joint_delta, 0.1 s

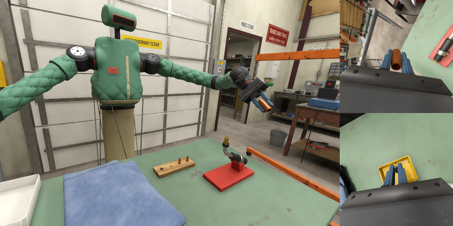R joints 43 44 -40 86 -140 66 29, 964 -426 935, 59 -1 -81, -4 -100 -1, 9. L joints 52 68 -48 107 -134 52 148, 879 488 1158, 83 -4 -56, -55 -29 -78, 24. Torso joints 780. Camera 1272 -113 1276, -88 39 -26, 40 92 5

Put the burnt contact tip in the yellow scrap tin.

R497500499496498494499491 L500500500500500500500476
